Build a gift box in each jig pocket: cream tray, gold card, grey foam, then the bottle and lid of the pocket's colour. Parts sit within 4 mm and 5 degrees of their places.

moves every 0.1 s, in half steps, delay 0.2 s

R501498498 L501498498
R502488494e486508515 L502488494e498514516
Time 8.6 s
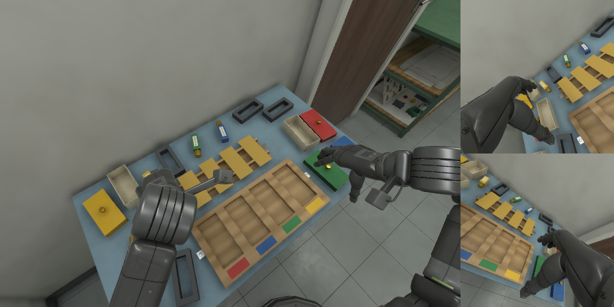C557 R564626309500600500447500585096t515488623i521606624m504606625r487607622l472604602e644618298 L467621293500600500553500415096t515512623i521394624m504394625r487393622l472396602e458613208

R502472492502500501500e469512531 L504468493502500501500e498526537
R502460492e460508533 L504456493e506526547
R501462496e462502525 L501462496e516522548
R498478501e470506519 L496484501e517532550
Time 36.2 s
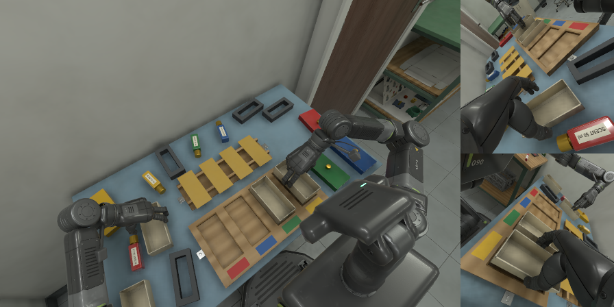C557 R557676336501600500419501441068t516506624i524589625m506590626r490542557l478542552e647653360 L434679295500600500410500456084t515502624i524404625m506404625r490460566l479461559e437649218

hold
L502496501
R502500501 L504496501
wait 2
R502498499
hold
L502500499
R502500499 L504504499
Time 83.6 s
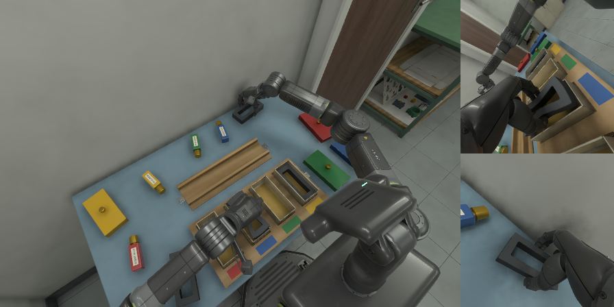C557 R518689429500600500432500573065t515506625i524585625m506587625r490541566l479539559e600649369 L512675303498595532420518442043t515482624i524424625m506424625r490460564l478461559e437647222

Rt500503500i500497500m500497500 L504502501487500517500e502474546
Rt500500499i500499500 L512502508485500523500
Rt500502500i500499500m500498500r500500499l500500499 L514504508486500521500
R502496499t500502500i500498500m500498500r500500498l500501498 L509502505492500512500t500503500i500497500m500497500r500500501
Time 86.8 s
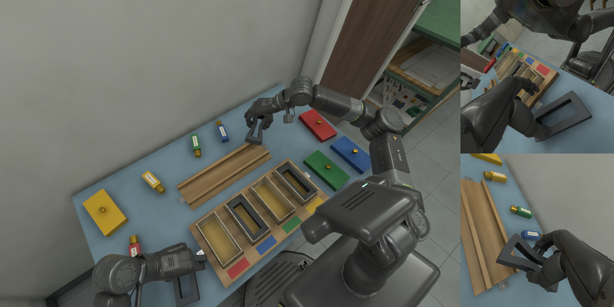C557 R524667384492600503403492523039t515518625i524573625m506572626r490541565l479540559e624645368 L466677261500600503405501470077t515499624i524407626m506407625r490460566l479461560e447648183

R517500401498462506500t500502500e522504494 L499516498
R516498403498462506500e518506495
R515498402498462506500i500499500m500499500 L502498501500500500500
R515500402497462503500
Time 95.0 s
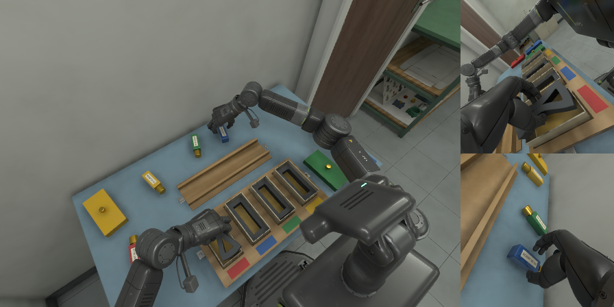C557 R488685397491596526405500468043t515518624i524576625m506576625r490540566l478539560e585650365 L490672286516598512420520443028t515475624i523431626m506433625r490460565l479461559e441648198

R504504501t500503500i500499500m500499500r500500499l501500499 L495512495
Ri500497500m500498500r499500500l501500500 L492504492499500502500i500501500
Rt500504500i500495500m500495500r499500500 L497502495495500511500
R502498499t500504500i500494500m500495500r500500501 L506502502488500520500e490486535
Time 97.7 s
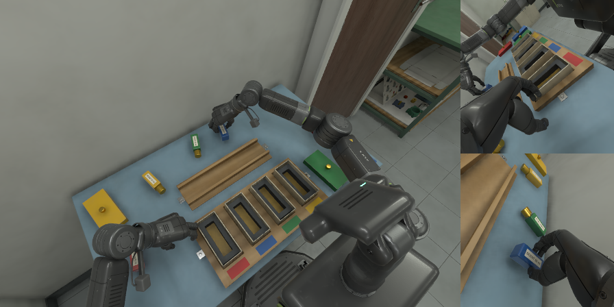C557 R489681396491596526405500468027t516525624i524567625m507567625r490541557l479541552e585649365 L459674281501600501413501451046t515484625i524423625m506423626r490460566l479461559e440648199

R523454415500492500500 L393502483499510502500t500499500i499500500m500499500r500500501l500500501
R527476404500490500500e542490507 L398506484499510504500t500501500i500499500m500498500r500500501l500500501
R528490400500490500500e538494506 L414518487499510504500
R529496396500490500500e532498505 L432530490499508504500
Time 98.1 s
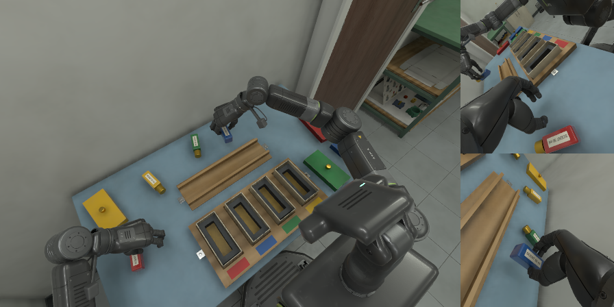C557 R492670382490596526407500463027t515525624i524567625m507567625r490542556l478542551e591644367 L436674277501600501409502458040t515480624i523425625m506425625r490460566l479461560e440647201

R527502395498490499500e522502504 L460536495
R527498395498490499500e516498502 L482528499499502502500l500500499
R529498396498490499500e512496501 L498514499
R528496398498490499500e506494500
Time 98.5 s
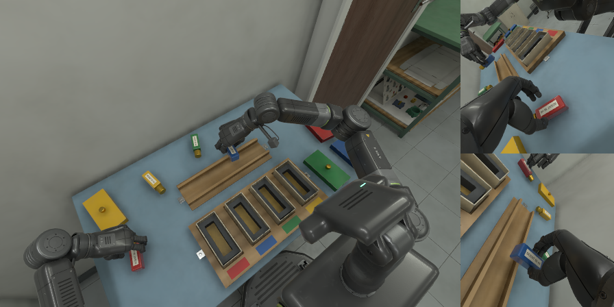C557 R498669360488596526410500456027t515525624i524567625m507567625r489542556l478542551e598643368 L423681275500600501407501463044t515482625i524424625m506424625r490460566l479461560e439648206

R526498397498490499500e498494499
R527498395500490500500e492492498 L502498501
R526498397500490500500e486492498
R527496395500490500500e480488497
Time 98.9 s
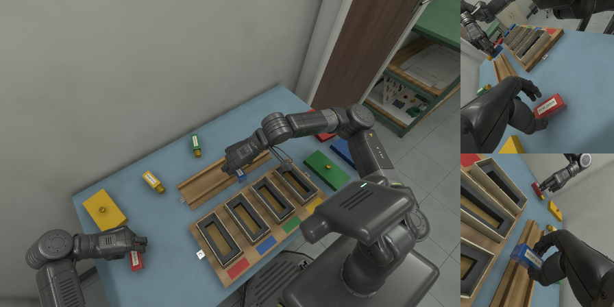C557 R504669338486596524413500450027t515525624i524567625m507567625r489542556l478542551e600642368 L423682275500600501407500463044t515482625i524424625m506424625r490460566l478461559e439649206

R526500397498490499500e472486494
R525498401498490499500
R524502413498492499500
R521502425500492500500
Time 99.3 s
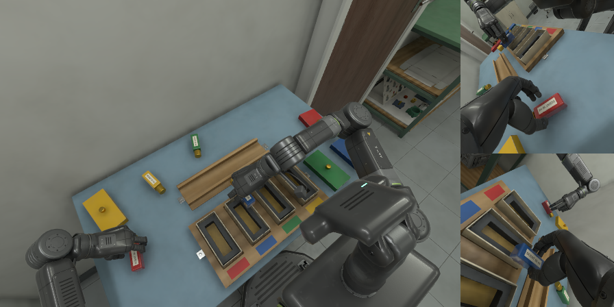C557 R509669316484596523417500444027t515525624i524567625m507567625r489542556l478542551e596639367 L423682275500600501407500463044t515482625i524424625m506424625r490460566l478461559e439648206

R516504448t502517496r500501499
R510506470500496500500
R506504487
hold
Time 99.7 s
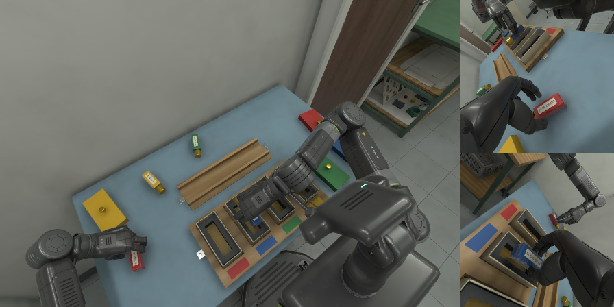C557 R513670303484596523420500440027t516525624i524567625m507567625r490543556l478542551e590637366 L423682275500600501407500463044t515482625i524424625m506424625r490460566l478461559e439649206

hold
R502500499499502502500 L504502499498500499500
R502504499 L504510499
R501506498499502502500 L504518499
R500506500501502502500 L502518499t500497500i500503500m500502500
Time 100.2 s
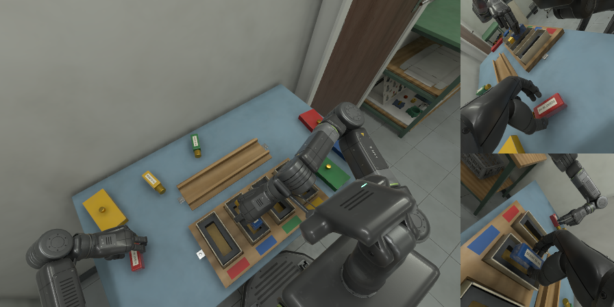C557 R513671302483596523420500440027t516525624i524567625m507567625r490543556l478542551e589637366 L423682275500600500407500463044t515482625i524424625m506424625r490460566l478461559e439649206

R501510498 L502514499t500491500i500508500m500508500
R502514499 L502510501t500489500i500512500m500511500
R502518499 Lt500498499i500501500m501500500
R502518499499502502500 Lt500493498i499502499m500501499r500500498l501500499
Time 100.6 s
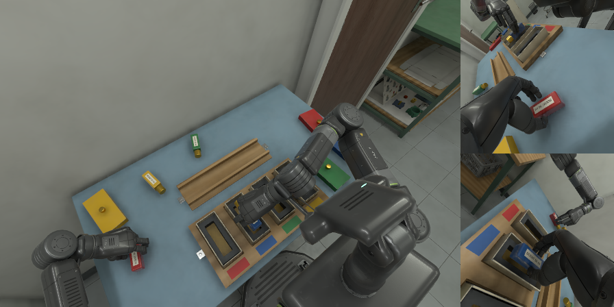C557 R512673301482596523419499441027t516525624i524567625m507567625r490543556l478542551e588638366 L423686275500600500407500463037t515479625i524427625m506427625r490460566l478461559e439650206

R502516501 Lt501486496i499504498m500503498r500500497l501500497
R502514501500500500500t501514497i499493499m499494499 Lt501484496i499508498m499507498
R504508499t500505499i500498499m500498499 L504498499r500500497l501500497
Rt500499500i500501500m500501500 Li499508498m500507498r500500497
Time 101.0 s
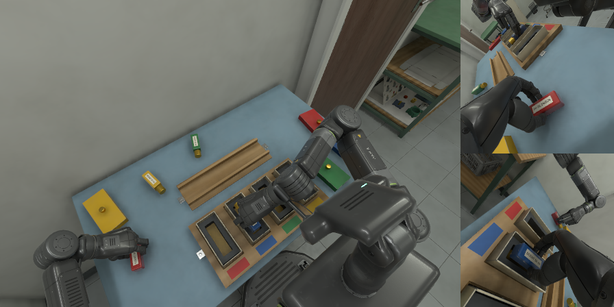C557 R512678301482596523419499442027t516525624i524567625m507567625r490543556l478542551e588641366 L423687275500600500407500463028t515474624i523430625m506430624r490460565l479461558e439650206

Rt500499500i500501500 Lr500500497l500500498
Rt500498500i500502500m500502500 Lr500500497l500500498
Rt500498500i500502500m500502500 Ll500500498
Rt500498500i500503500m500503500 Lr500499497l500499498
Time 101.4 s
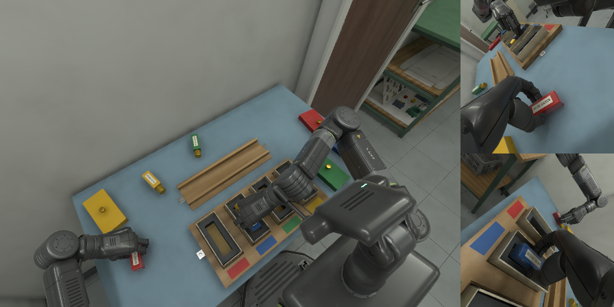C557 R512679301482596523419499441031t516523625i524568625m507569625r490543556l478542551e588642366 L423687275500600500407500463027t515473624i523431625m506431624r491460561l479461555e439650206

Rt500499500r500499502l500499501
Ri500502500r500498506l500500503
Rm500501500r500499504l500499504 Lr499499499l500499499
Rt499500500r501497504l501497504
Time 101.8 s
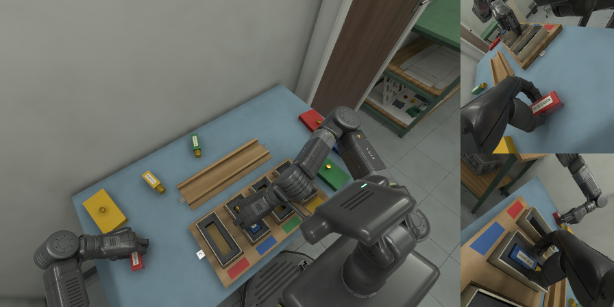C557 R512679301482596523419499441035t516521624i524571625m507571625r490543556l478542551e588642366 L423687275500600500407500463027t515473624i523431625m507431624r491459558l479460552e439650206

Rr500498504l501498504
Rl501499503 Lr500499499l500499499
Rr500500502
Rr500501501l500500501
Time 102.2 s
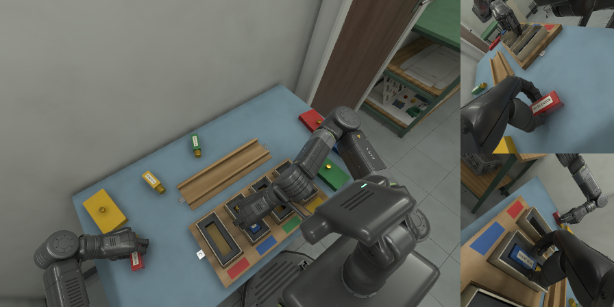C557 R512679301482596523419499441036t515521624i524572625m507572625r490539562l478539557e588642366 L423687275500600500407500463027t515473624i523431625m507431624r490458557l478459552e439650206

Rr500501501
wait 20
R499488502 L502486499
R495476509500502500500 L504470499
R484470529500504500500r500500501l501500501e506482500 L510446501
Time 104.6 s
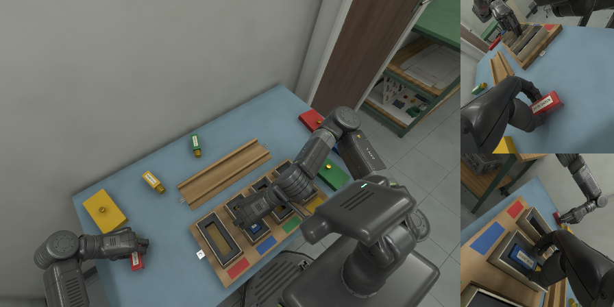C557 R512679301482596523419499441036t515521624i524572625m507572625r490540565l478539559e588642366 L423687275500600500407500463027t515473624i523431625m507431624r490458556l478458551e439650206

R471470552500508500500t500498500i499503500m500503500e510486501 L522428504499498502500
R458478571500510500500t500497500i499504500m500504500e508496502 L546426506499494502500
R449486586500512500500t500497500i500503500e502504501 L570432509500492500500
R446494591500512500500e498510501 L590456510501490498500
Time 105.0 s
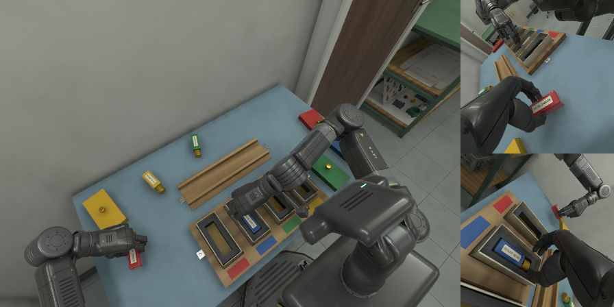C557 R507673309483596524417499445039t515520624i524574625m507574625r490540566l479539559e590639366 L426676275500600500407499462027t515473624i523431625m507431624r490458556l478458551e439648206

R446498589500514500500e492510500 L602476514501488498500
R444500588500514500500e484510498 L608492515500488500500
R444496588499512502500e479506494 L610494516500488500500
R444498590499512502500 L612498514501488498500
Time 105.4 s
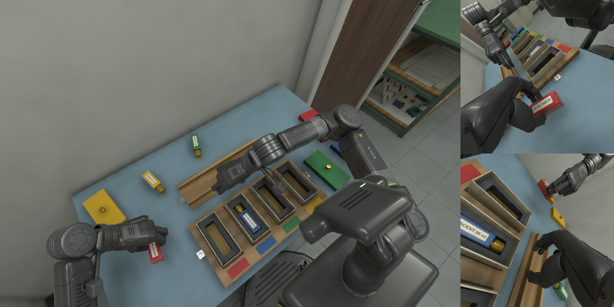C557 R495672328487596525412500453043t515518624i524576625m507576625r490540566l479539560e589640366 L445668278500600499411499455027t515473624i523431625m507431624r490458556l478458551e440646202

R446498591502514501500 L610498514501488498500
R444498590502514501500 L608498515501488498500
R444496590502514501500 L605498517502488499500
R444498590499512502500 L596500514502490501500
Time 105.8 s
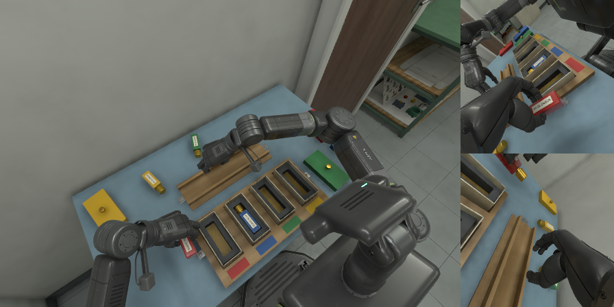C557 R483672348489596526408500461043t515518624i524576625m507576625r490540566l479539560e584642365 L468668282500600499415499448027t515473624i523431625m507431624r490458556l478458551e440646200

R446498589499512502500e446496477 L584504511500492500500
R447504585502512501500 L558506508501494498500
R452510578502512501500 L536506504501496498500
R460524562502510501500 L516504500
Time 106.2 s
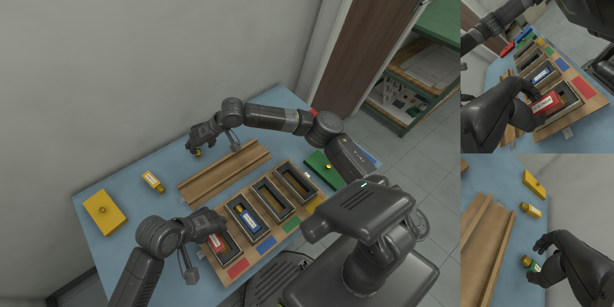C557 R470673367492596526405500470043t515518624i524576625m507576625r490540566l479539560e574642361 L486669285499600499419499442027t515473624i523431625m507431624r490458556l478458551e439645205

R471534546501508502500
R484534527
R495526511
R502512501
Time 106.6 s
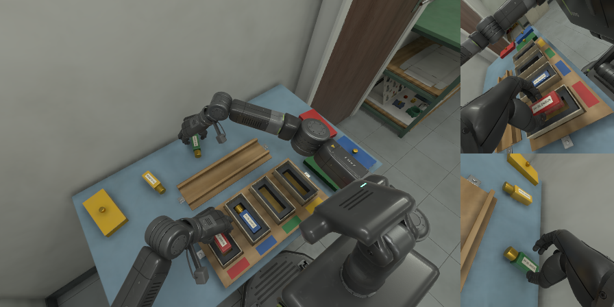C557 R462679379494596526403500476043t515518624i524576625m507576625r490540566l479539560e563644354 L489671285500600499419500441027t515473624i523431625m507431624r490458556l478458551e439645206

hold
R502498499
hold
hold
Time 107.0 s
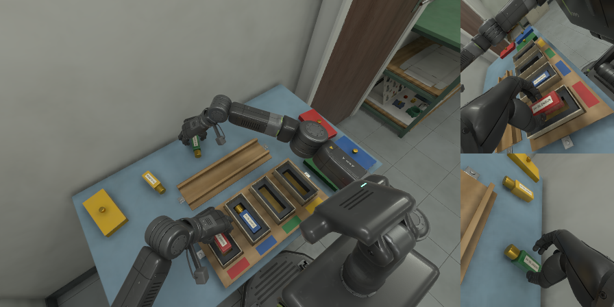C557 R462682380493596527403499476043t515518624i524576625m507576625r490540566l479539560e562646354 L489670285500600499419500441027t515473624i523431625m507431624r490458556l478458551e439645206

R502504499 L502500501502500501500
R504512499501502498500 L502504501
R504520499 L502508499502500499500
R502522499t500504500i500497500m500497500 L504510499e502496492
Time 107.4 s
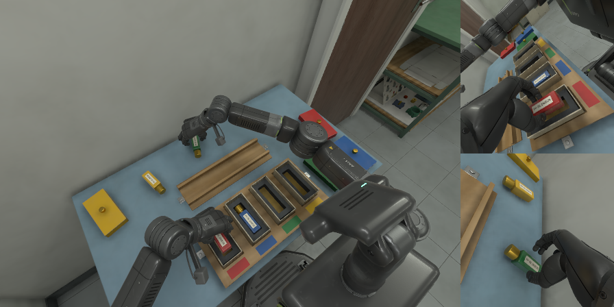C557 R462683380493596527403500476043t515518624i524576625m507576625r490540566l479539560e562646354 L489671285500600500419500441027t515473624i523431625m507431624r490458556l478458551e439645206

R502520499t500509500i500491500m500491500 L502514499e501500490
R504512499t500505500i500494500m500494500 L502516501502500501500
R504504499t501506499m500497499r500500499l500500499 L502518501
Rt501512497i499496499m499496498r500500497l500500498 L502518499
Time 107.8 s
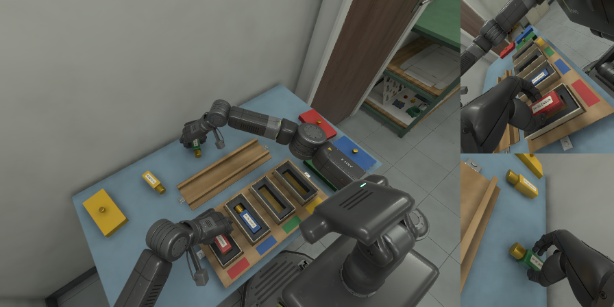C557 R462687380494596527403500477032t515523625i524570625m507571626r490540566l479539560e562649354 L489674285501600501419501441027t515473624i523431625m507431624r490458556l478458551e439645204

Rt502518495i499492498m499493497l501500497 L502516499
Rt501516496r500500497 L502516499t501489497i500505499m499506498r500499500
Rm500492498r500500497l501500497 Lt500496500i500502500m500502500r500499500
Ri499492498r500500497 Lt500501500i500499500m500499500r500501500
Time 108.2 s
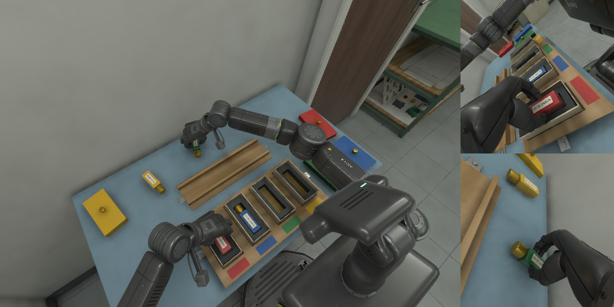C557 R462688380494596527403500477027t515527624i524569625m506569624r490540563l479539557e562649354 L489678285501600502419502441028t515473624i523431625m507431624r490458556l478458551e439647203

Rm500493498r500500497l500500498 Lt500501500i500499500m500499500r500501500
Rr500501497l500500498 Lt500501500i500498500m500498500
L504498501
Rr500501498l500501498 Lt500502500r500501502l500501501
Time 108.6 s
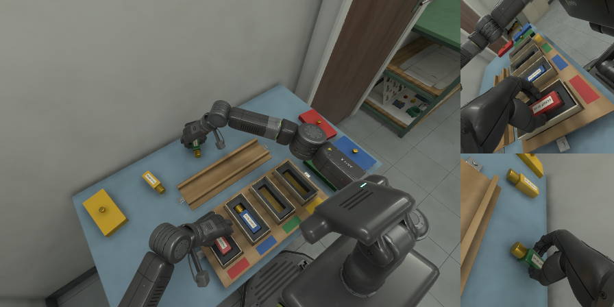C557 R462688380494596527403500477027t515527624i524569625m506569625r490540560l479539554e562649354 L489679285501600501419502441031t515475624i524429625m506429625r490458556l478458551e439647203

Lt500503500r500503503l501503503
Lr500501506l500501504
Rr499501499l500501499 Ll500501503
Lr500500503
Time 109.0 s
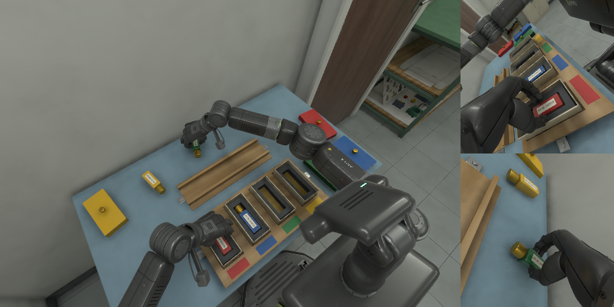C557 R462688380494596527403500477027t515527624i524569625m506569625r490541557l479540552e562649354 L489679285501600501419502441034t515477624i524428625m506428625r490460559l478460553e439647203

Lt501502500r500500502l500500502
Rr500501499l500501499 Lr500500502
Ll501500502
Lr500500502
Lr500500501l500500502
Lt500502501l500500501
hold
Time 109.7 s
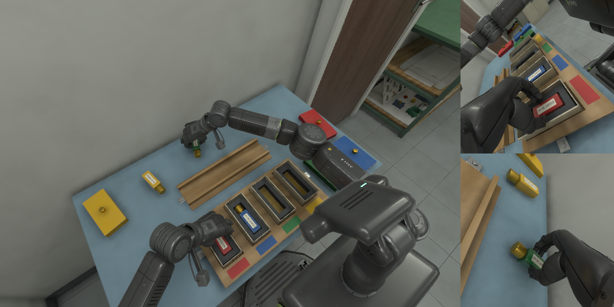C557 R462688380494596527403500477027t515527624i524569625m506569625r490542556l478542551e562649354 L489679285501600501419501441035t515478624i524428625m506428625r490460565l478460558e439647203

hold
Lt500503500
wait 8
Lt500503501
hold
hold
Lt500504500
hold
hold
hold
hold
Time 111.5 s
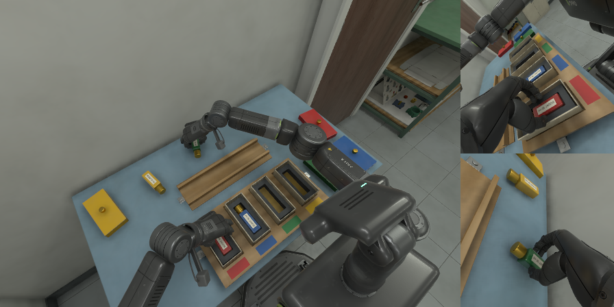C557 R462688380494596527403500477027t515527624i524569625m506569625r490542556l478542551e562649354 L489679285501600501419501441035t515479624i524428625m506428625r490460565l478460558e439647203

Rt500515496i499492498r500501500
R502492501
R502480499
R505456495502504501500
R513432489502510501500e511460505
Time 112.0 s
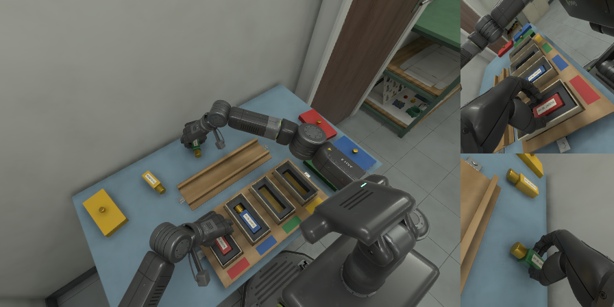C557 R462687380494596527403501477027t514527624i524569625m506569625r490543556l478542551e562649354 L489679285501600501419501441036t515479624i524428625m506428625r490460565l478460558e439647203

R521426483499520502500e523452513
R530438475499530502500
R535458470500536500500
R536468468500540500500
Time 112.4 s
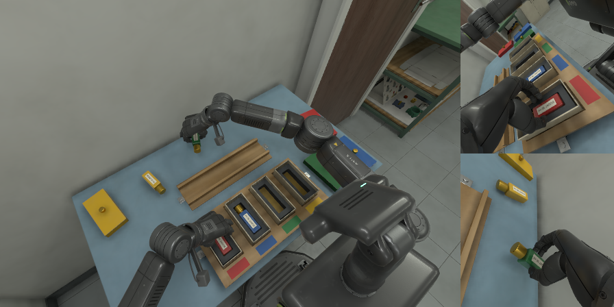C557 R465675377496596528401500488027t514527624i524569625m506569625r490543556l478542551e565641355 L489679285501600502419501441036t515479624i524428625m506428625r490460565l478460558e439647203

R536480468498540499500
R536488468498540499500 L501498498
R537492471500540500500 L501492498500498500500
R537496471500540500500 L500480500
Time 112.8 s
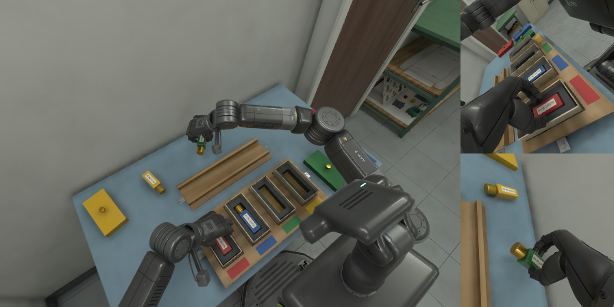C557 R472669371504596528401500516027t514527624i524569625m506569625r490543556l478542551e571635358 L489679285501600501419501441036t515479624i524428625m506428625r490460565l478460558e439647203

R536496468498540499500 L496464505500492500500t500507500i500496500m500496500l500500501
R536498468498538499500 L489450511500484500500t500504500r500500501
R535498470500538500500e496480493 L478450519500474500500t500501500
R537496471500540500500e492476490 L471460523499466502500t500498500
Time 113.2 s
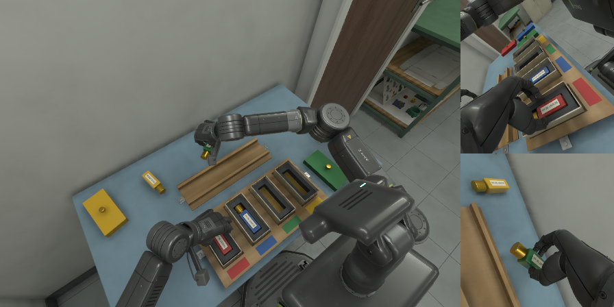C557 R480669365512596525410500544027t514527624i524569625m506569625r490543556l478542551e573631359 L488674286501600501422502437043t515484624i524426625m506426625r490460565l478460559e439646203

R538496469501540498500 L468472524499462502500
R538496469501538498500 L468482524500462500500
R535498470498538499500 L466488526500462500500
R535498470498540499500 L466492526500462500500
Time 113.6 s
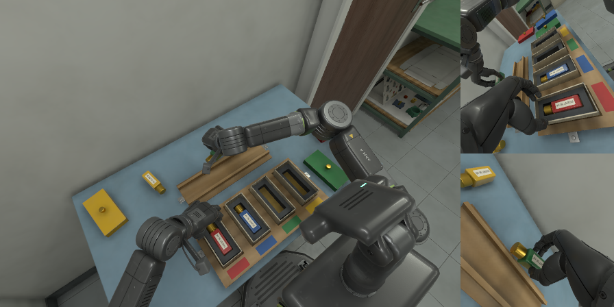C557 R488669358519596521426500567027t514527624i524569625m506569625r490543556l478542551e573627357 L481667290500600501440501420043t515483624i524424625m506424625r490460566l478460559e439643204

R537498471500540500500 L468496526499462502500e499490502
R538496469500538500500e486476484 L468498526499462502500l501501501
R538496469500538500500e490454476 L468496526501462502500
R537496471500540500500e489446472 L468496524502462501500
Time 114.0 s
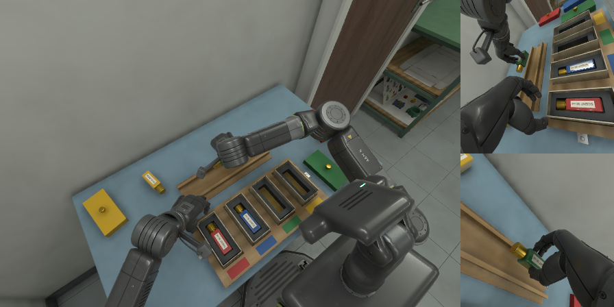C557 R495669352524596514448500586027t514527624i524569625m506569625r490543556l478542551e570625355 L474666296500600500464501407043t515482624i524424625m506424625r490460566l478460559e439642204

R537498471499540498500e491452471 L468498524500462500500
R537496471498540499500e494450469 L468498526499462502500
R537498471500538500500t502515496e493452467 L468500526499462502500
R537494471500538500500e494450463 L468496526500462500500
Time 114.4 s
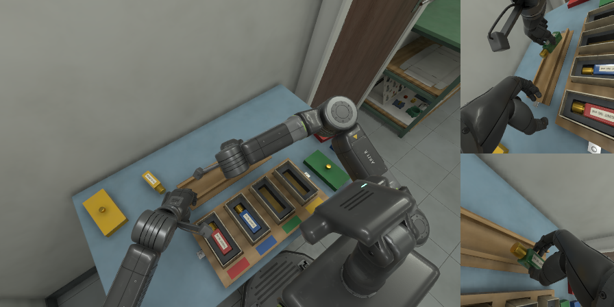C557 R503669346527596507475500597027t514527624i524569625m506569625r490543556l478542551e569615350 L466666301500600501492501400043t515482624i524424625m506424625r490460566l479461560e439640206

R538496469500538500500e496454464 L468498524500462500500
R539496471500540500500e493464467 L466498526499460502500
R539496471500540500500e496466468 L468496526501462502500
R539498471498540499500e497474474 L468498526499462502500
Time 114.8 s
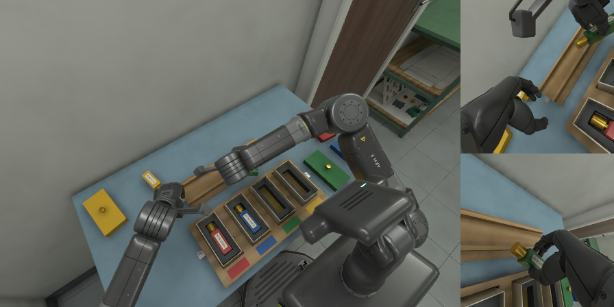C557 R510669339527596499503500600027t514527624i524569625m506569625r490543556l478542551e569605343 L458666307500600500520500402043t515482624i524424625m506424625r490460566l479461560e438639211

R537496471498538499500 L468498524500462500500
R537496471500538500500 L468496526500462500500
R539498471501538498500 L466498526499462502500
R538498473501538498500e502490492 L466496524499462502500
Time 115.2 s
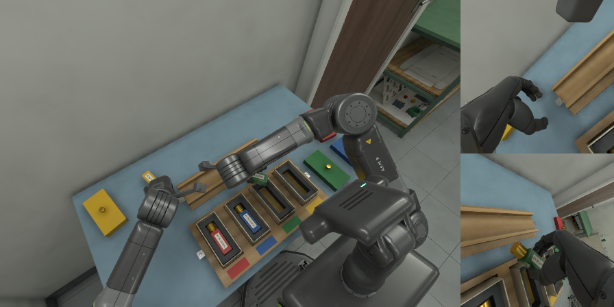C557 R518669333526596491532500595027t514527624i524569625m506569625r490543556l478542551e569599338 L451666312500600500547500412043t515482624i524424625m506424625r490460566l479461560e438637217

R537498473498538499500e507478483 L468498524500462500500
R535498472498536499500e507476481 L468496524502462501500
R535498472500534500500 L468498526499462502500
R534500476500532500500 L468498526499462502500
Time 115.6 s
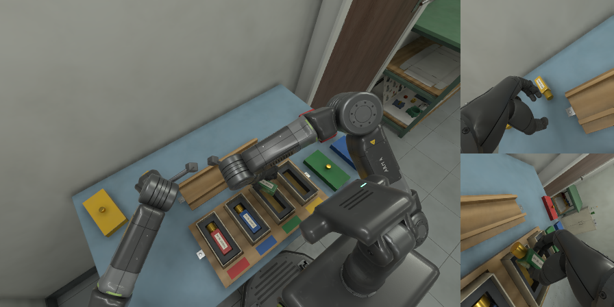C557 R526669327523596484557500582027t514527624i524569625m506569625r490543556l478542551e570596336 L443666318500600500569500428043t515482624i524424625m506424625r490460566l479461560e438635225

R533502480500530500500 L470498525499464502500
R529502479500528500500 L471496521500466500500
R524502480498524499500 L479496517500474500500
R518504486498516499500 L487498511499482502500
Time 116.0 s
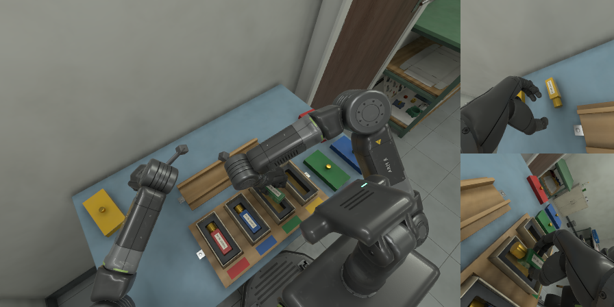C557 R532670322518596480574500567027t514527624i524569625m506569625r490543556l478542551e572593335 L436666323500600499586500449043t515482624i524424625m506424625r490460566l479461560e440634234

R510504492500508500500 L495498505499492502500
R505500497500504500500
hold
hold
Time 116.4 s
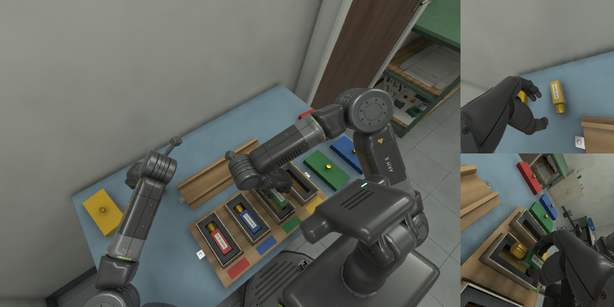C557 R535671319516596478581500559027t514527624i524569625m506569625r490543556l478542551e574593336 L433666325500600499591500459043t515482624i524424625m506424625r490460566l479461560e441633239

hold
Re499510510
Re500528529
Re497544541
Re498550545
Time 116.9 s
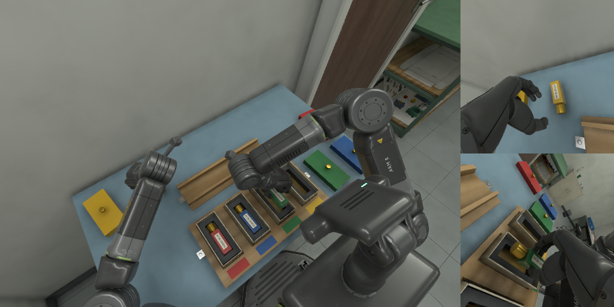C557 R535671319516596477581500558027t514527624i524569625m506569625r490543556l478542551e574594336 L433666325500600499591500459043t515482624i524424625m506424625r490460566l479461560e441633239

Re498544537
R504498499
hold
hold
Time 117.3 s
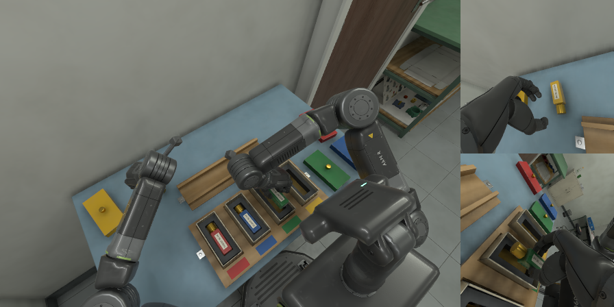C557 R535671319516596477581500559027t514527624i524569625m506569625r490543556l478542551e574602345 L433666325500600499591500459043t515482624i524424625m506424625r490460566l479461560e441633239

hold
R502500499
R501502498501500498500e494494492
R501502498e492488485
R501502498501500498500e492486483
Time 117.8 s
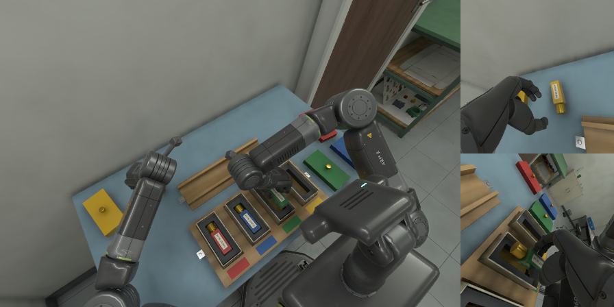C557 R535671319516596477581500559027t514527624i524569625m506569625r490543556l478542551e574603345 L433666325500600499591500459043t515482624i524424625m506424625r490460566l479461560e441633239

R502508499503500497500e491492487
R502514499e487496488
R502518499e489496489
R502518499e491496489
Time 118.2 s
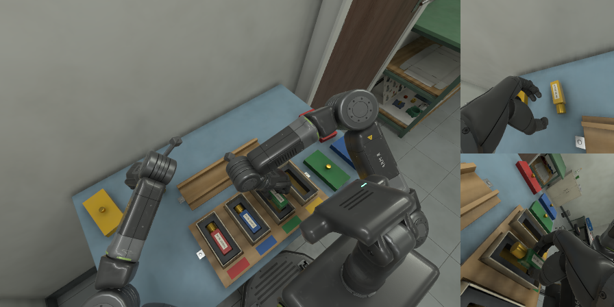C557 R534673319518596478581498558027t514527624i524569625m506569625r490543556l478542551e572601342 L433666325500600499591500459043t515482624i524424625m506424625r490460566l479461560e441633239

R502518499i499491498m500494499e490498491
R502516501t501511497i499493498m500495499e494496492
R502508501t500504499i500498499m500498499e495498495
Rt500499500i500501500m500500499e497500497
